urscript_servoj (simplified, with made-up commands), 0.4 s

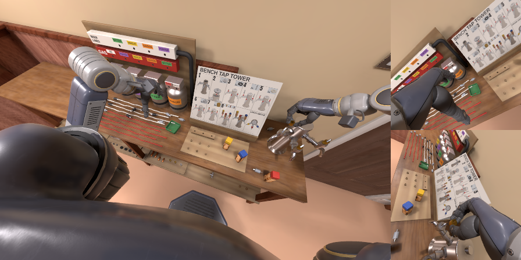R joints 63 93 -92 86 116 -57 -39, 522 -248 1075, 0 0 -100, 57 82 0, 9, tips 15 35 124, 24 59 126, 6 58 125, -10 43 56, -22 42 51. L joints 74 58 -49 130 60 -108 27, 382 295 1131, 0 0 -100, -100 0 0, 96, tips 15 12 123, 21 -106 124, 4 -106 125, -13 -107 122, -28 -104 102. Torso joints 658. Base. Camera 98 23 1505, 50 18 -85, 33 -94 0
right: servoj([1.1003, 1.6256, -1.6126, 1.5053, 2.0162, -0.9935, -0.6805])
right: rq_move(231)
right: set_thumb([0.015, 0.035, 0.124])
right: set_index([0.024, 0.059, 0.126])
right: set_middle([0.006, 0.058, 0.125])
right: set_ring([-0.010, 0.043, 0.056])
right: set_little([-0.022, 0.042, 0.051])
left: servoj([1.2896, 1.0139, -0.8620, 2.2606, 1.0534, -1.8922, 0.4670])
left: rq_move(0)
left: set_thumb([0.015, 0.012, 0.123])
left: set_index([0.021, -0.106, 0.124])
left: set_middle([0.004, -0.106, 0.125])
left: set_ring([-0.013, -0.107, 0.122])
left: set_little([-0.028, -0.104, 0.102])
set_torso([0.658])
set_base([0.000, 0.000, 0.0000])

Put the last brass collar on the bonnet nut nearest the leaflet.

right: servoj([1.0953, 1.5717, -1.6193, 1.4687, 2.0304, -1.0118, -0.7125])
right: rq_move(255)
right: set_thumb([0.017, 0.045, 0.121])
right: set_index([0.022, 0.052, 0.124])
right: set_middle([0.006, 0.054, 0.123])
right: set_ring([-0.010, 0.042, 0.056])
right: set_little([-0.021, 0.041, 0.052])
set_base([0.000, 0.000, 0.0001])
